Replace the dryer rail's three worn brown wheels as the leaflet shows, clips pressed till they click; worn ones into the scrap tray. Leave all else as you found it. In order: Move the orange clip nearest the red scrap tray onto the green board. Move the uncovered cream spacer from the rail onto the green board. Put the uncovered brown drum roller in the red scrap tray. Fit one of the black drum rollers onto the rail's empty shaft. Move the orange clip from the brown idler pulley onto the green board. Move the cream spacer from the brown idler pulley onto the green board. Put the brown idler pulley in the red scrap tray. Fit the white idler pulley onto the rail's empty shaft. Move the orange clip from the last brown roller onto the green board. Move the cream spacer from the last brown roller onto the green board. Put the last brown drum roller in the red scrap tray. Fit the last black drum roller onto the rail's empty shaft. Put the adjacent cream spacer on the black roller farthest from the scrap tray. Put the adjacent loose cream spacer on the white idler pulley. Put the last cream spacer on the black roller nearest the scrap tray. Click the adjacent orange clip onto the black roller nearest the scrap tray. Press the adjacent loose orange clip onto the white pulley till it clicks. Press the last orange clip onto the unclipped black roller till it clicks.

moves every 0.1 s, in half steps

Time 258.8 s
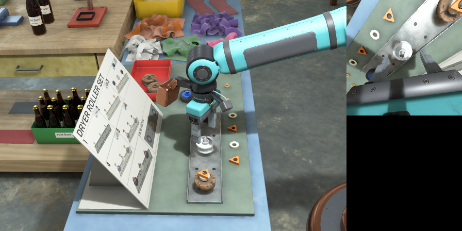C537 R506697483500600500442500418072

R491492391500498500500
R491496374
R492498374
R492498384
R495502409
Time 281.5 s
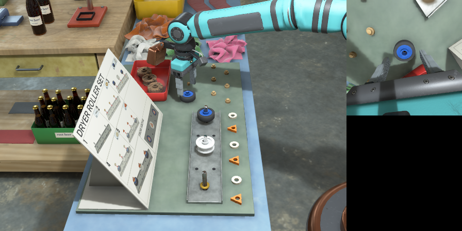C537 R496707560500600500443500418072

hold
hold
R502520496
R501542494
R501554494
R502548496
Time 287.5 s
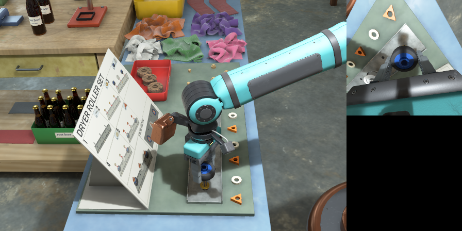C537 R504703449501600500442500418057

R503550500
R503538500
R503526500
hold
R501502502
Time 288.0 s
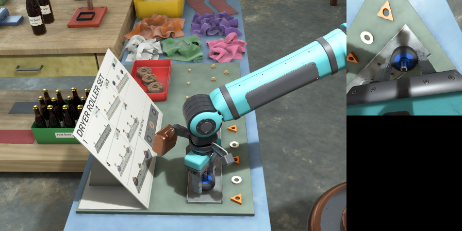C537 R504712448501600500442500418057

R501498502
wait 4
R502498503
hold
hold
R502498503
hold
hold
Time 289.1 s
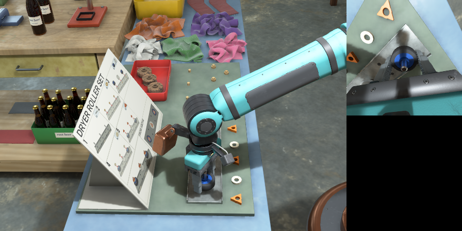C537 R504712449500600500442500418057

R502498503501500502515
hold
hold
R503498500
R503486500
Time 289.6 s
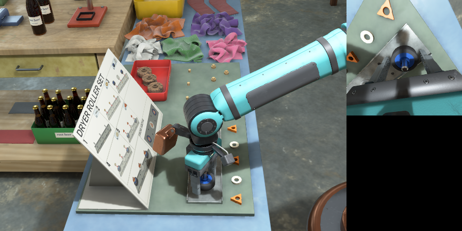C537 R504712449500600500442500419072

R503466500
R501442502
R501424502
R510426503
R522440507
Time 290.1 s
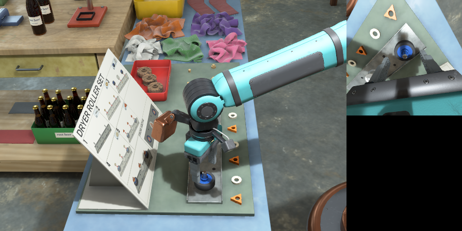C537 R504699449500600500442500419072

R546464514
R579486525
R600510530
R601530529500498500500
R581550524
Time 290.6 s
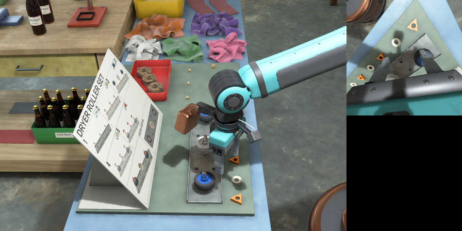C537 R521700454499600500442500418072

R553568516
R529570509
R515560504
R507538503
R503518500
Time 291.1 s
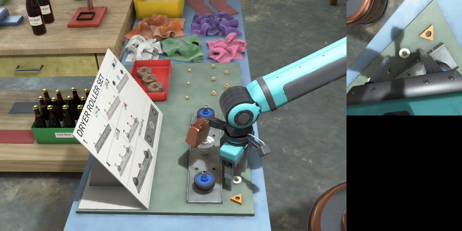C537 R526713456500600500443500418072

hold
hold
hold
R503508500500500500470
R502516499
R502522499
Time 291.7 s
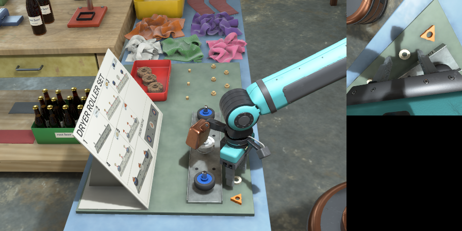C537 R527715456500600501443500418051

R500520500
hold
hold
R503500500
hold
hold
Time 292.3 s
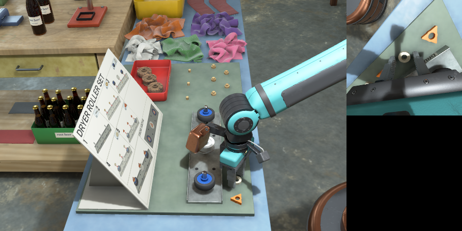C537 R526717455500600501443500418042

R503498500498500501460
R501498502498500501460
R501498502500500500470
hold
hold
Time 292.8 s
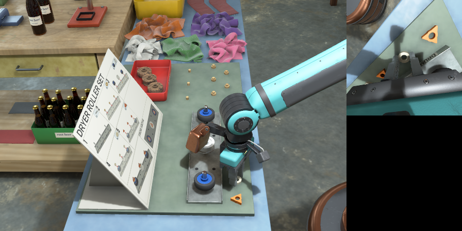C537 R526718456500600500443500418026

hold
R502474499
R499450498
R488424496
R473412492
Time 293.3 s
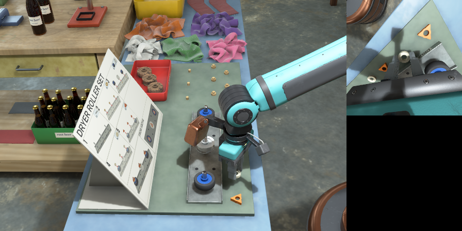C537 R525709455500600500443500418026

R451416485
R431430478
R414452475
R410472473
R425490477
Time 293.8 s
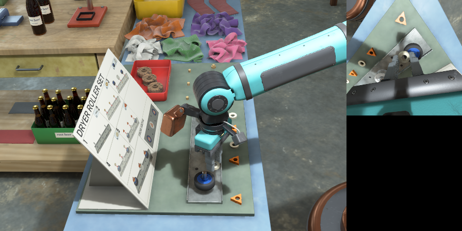C537 R509697450500600501443501418026

R450502484498502501500
R475504493
hold
hold
hold
R501516502
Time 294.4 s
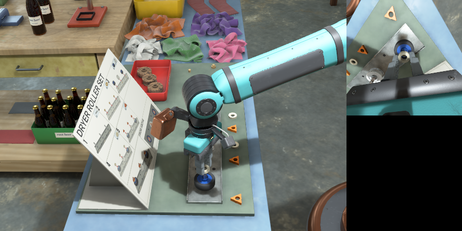C537 R504698449500600500442500419026

R501532502500498500500
R501538502
R503532500
R503518500
hold
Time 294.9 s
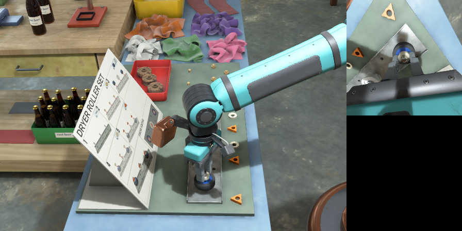C537 R504705449500600500443500418026

hold
R501500502500500500516
hold
hold
R503496500
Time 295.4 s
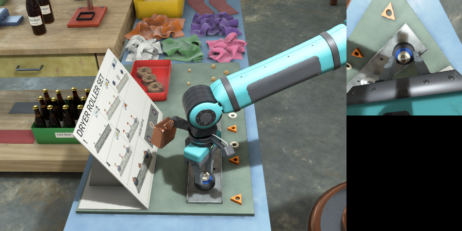C537 R504705449500600500443500418042

R503494500
R503480500
R503464500
R505454507
R510454515
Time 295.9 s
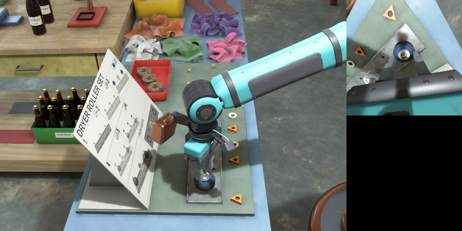C537 R504701449500600500443500418042

R525468539
R540480565
R555490589
R562496603
R566498608
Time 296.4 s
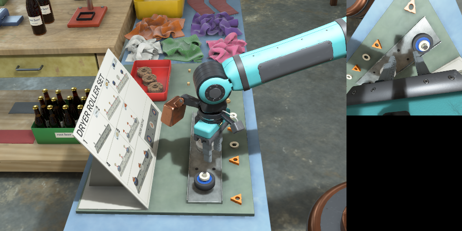C537 R512697463500600500443500418042

R567502610
R566506608
R563516605
R555530593
R546542576
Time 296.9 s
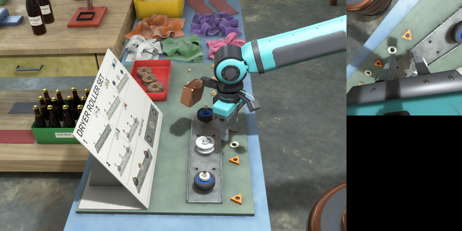C537 R525699486500600499443499418042

R531556551
R519564531
R510558515
R506544505
R503524500
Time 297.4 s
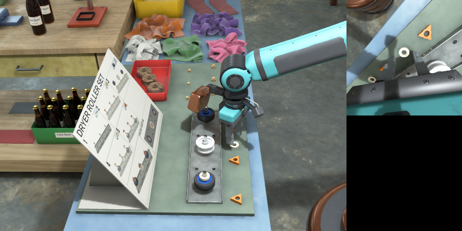C537 R530712493500600500443500418042

R502510499
hold
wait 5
R502496499
hold
hold
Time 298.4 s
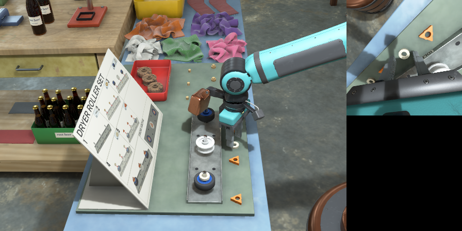C537 R530713493500600500443500418042

hold
R500508500
R500518500
R500524500
R503522500
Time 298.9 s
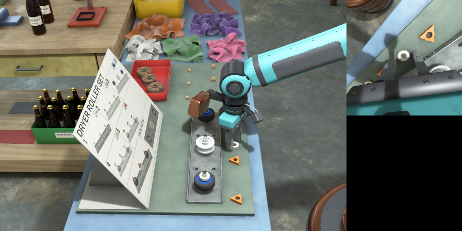C537 R529716493500600500443500418042

hold
R503504500
hold
hold
R502498499500500500460
R502498499500500500460
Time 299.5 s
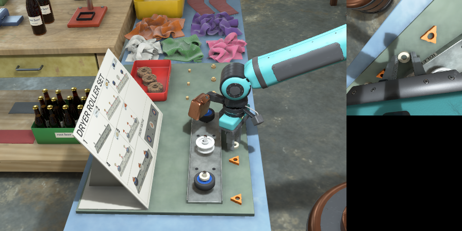C537 R530718493500600500443500418026

R502498499500500500468
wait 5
R500476500
R497452500
R489424495
R477414492
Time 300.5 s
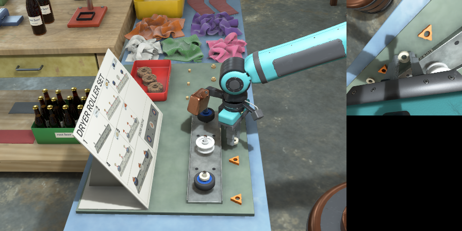C537 R529711492500600500443500418026

R454416486
R434430478
R417452472
R413470470
R428490477
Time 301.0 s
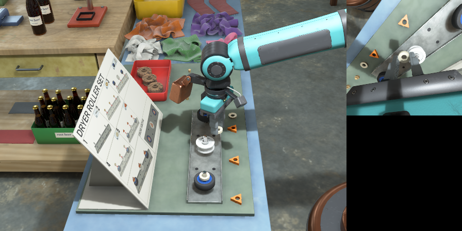C537 R514697488500600500443500418026

R451502483
R476504490
hold
hold
R501498502
hold
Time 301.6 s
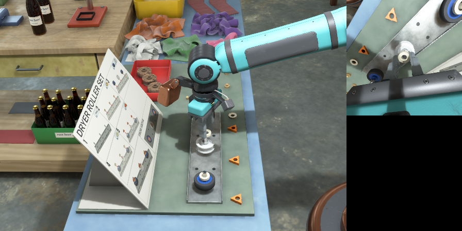C537 R508698486500600500443500418026

hold
hold
R498498501
R495498503
R495498503
R497498502
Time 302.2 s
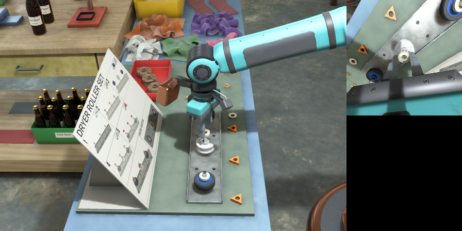C537 R507698486500600500443500418026

hold
hold
hold
R503516500
R503532500
R503538500
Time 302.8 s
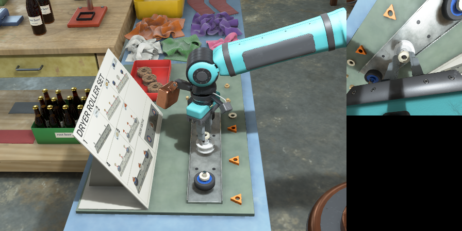C537 R507702486500600500443500418026

R502530499
R500518500
hold
hold
R503498500
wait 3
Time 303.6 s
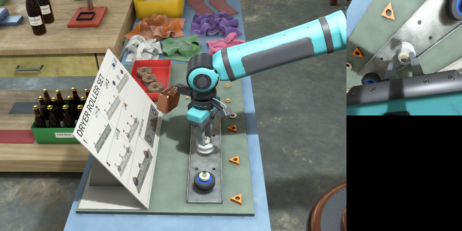C537 R507705486500600500443500418026

R502498499500500500516
hold
hold
hold
R501496502
R501484502
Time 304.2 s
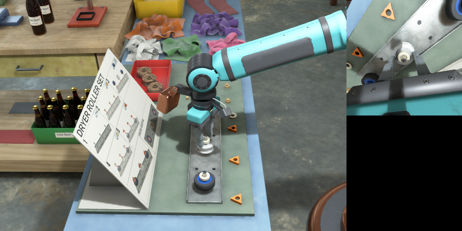C537 R507705486500600500443500418042

R502470503
R506458505
R511458512
R521468534
R537480560
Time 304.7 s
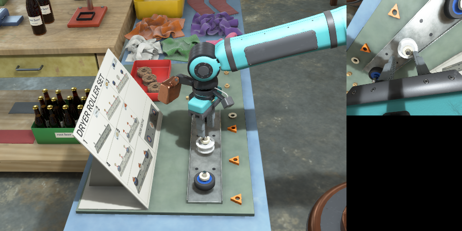C537 R509698490500600500443500418042

R551490584
R561494599
R566498605
R567500610
R566506608
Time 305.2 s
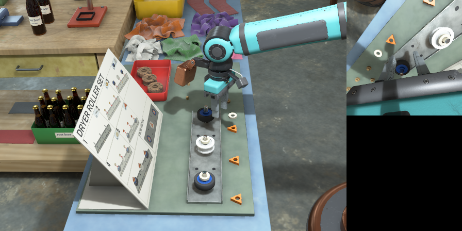C537 R522697511500600499443499418042

R564514606
R558526594
R551538579
R535554554
R523562533
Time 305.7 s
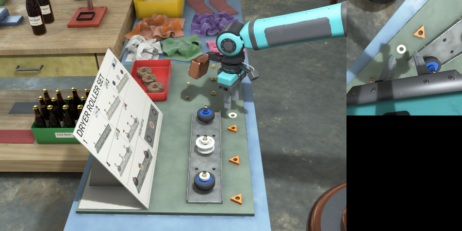C537 R532705529500600499443499418042

R512558514
R506544505
R503526500
R502512499
hold
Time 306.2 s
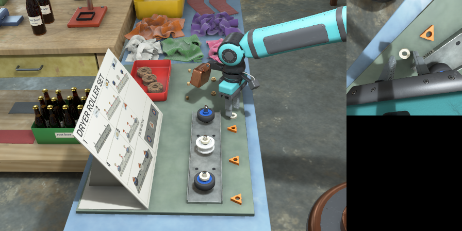C537 R533713530500600500443500418042

hold
hold
R500508500
R499518498
R500522497
R500520497
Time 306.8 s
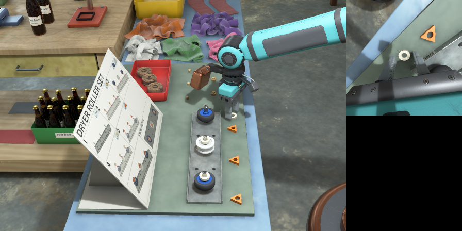C537 R533716530500600500443500418042

R502512499
hold
hold
hold
R502498499501502502460
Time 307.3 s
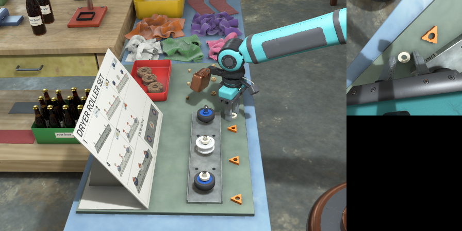C537 R533718530500600500443500418042

R502498499501502502460
R502498499500500500470
hold
hold
hold
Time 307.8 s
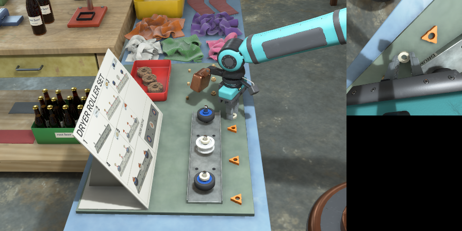C537 R533718530500600500443500418026

R502474499
R499450498
R487422495
R471412491
R450418484
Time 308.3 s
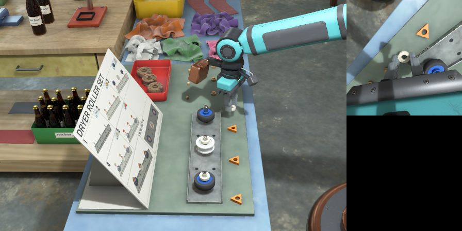C537 R531707529500600500443500418026

R429432479
R413452473
R407470472
R425488477
R450500484500502503500
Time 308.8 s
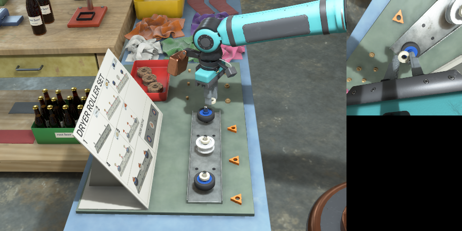C537 R513697525501600500443501418026

R474504491
hold
hold
hold
hold
R502516499
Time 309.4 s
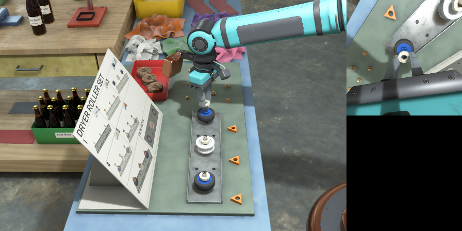C537 R510698523499600500442500419026

R502534499
R502540499
R502532499
R502518499
hold
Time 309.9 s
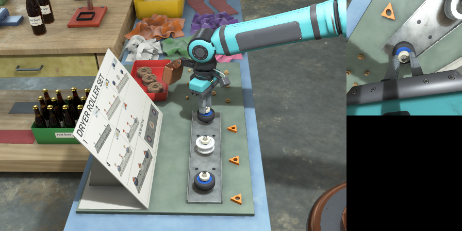C537 R510705523499600500442500419025

hold
R502500499500498500518
hold
hold
hold
R502494499
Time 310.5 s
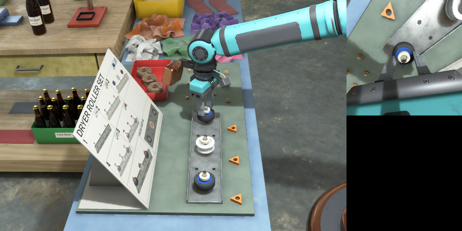C537 R510705523499600500443500418043

R502478499
R502460499
R509450496
R522456490
R553472475500502500500
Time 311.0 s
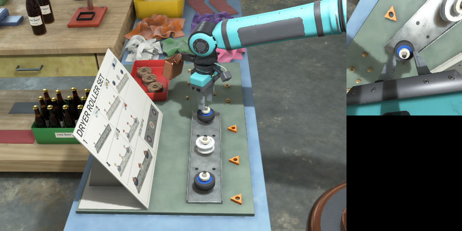C537 R511698523499600500443500418043

R583492462
R600514454
R595534454
R572556466
R545568477
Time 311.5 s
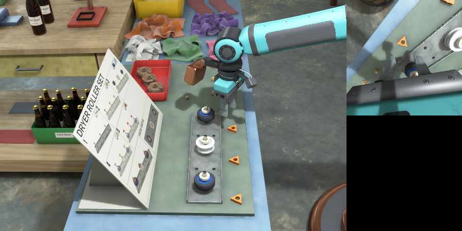C537 R529702514499600500442500419043

R523566491
R511550495
R504528499
hold
hold
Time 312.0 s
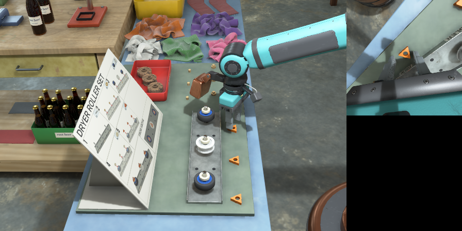C537 R532713513500600500442500419043

R502498499
hold
R502500499
R502508499
R503518500
R503524500
R502522499
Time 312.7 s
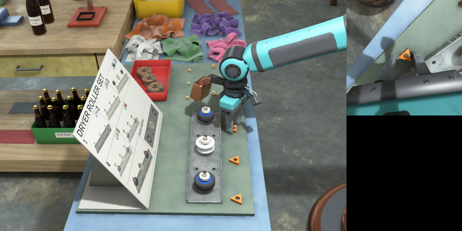C537 R532716513500600500442500419043

R502514499
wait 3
R502498499500500500460
R502498499500500500460
R502498499500500500460
hold
hold
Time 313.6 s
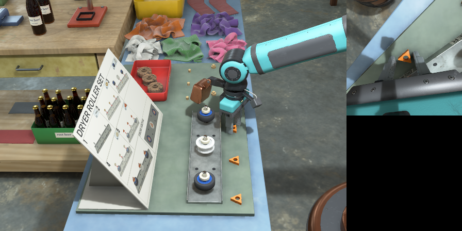C537 R532717513500600500442500419043

hold
R502498499500500500469
hold
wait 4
R501476502
R498450501
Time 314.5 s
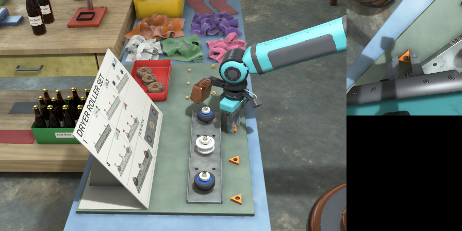C537 R532717513500600500442500419028

R487424507
R475412513
R454418525
R436430534
R421452541
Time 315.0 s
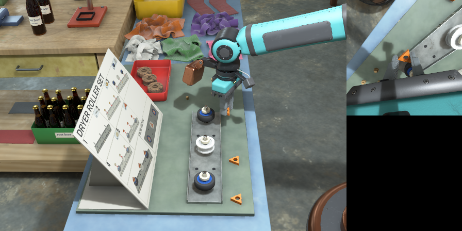C537 R525700517500600500442500419028

R417470542
R432490536
R454502525
R478504513
hold
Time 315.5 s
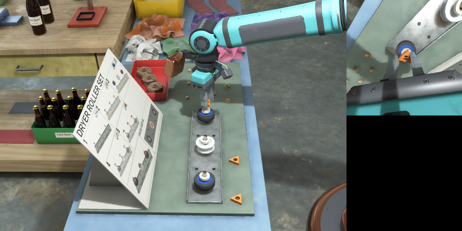C537 R511698524500600500442500419028

R498498501
hold
hold
R502508499502498499500
R502516499
R499526498
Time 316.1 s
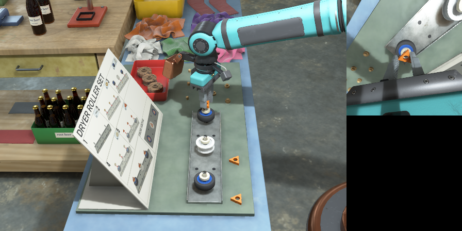C537 R511700524500600501443501418028

R500526500
R502526499
R502524499
R502518499
hold
hold
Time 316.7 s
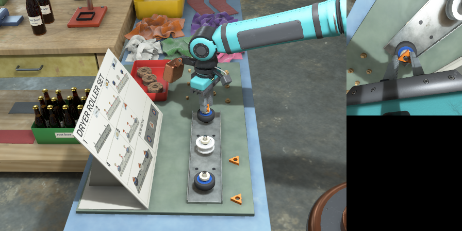C537 R511703524500600501443500418028

hold
R502504499
R502496499
R502492499
hold
hold
R502496499
hold
hold
hold
R502498499
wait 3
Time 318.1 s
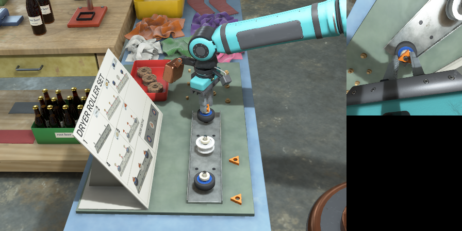C537 R511703524500600501443501418028

R502498499500500500515
hold
hold
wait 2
R502486499
R502470499
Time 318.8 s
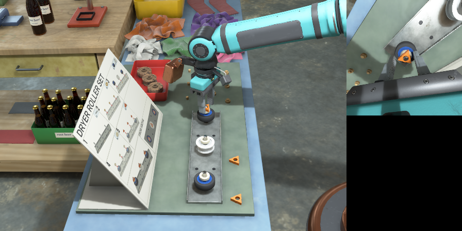C537 R511703524500600501443501418043

R507462483
R516466460
R527478430
R537488403
R545494386
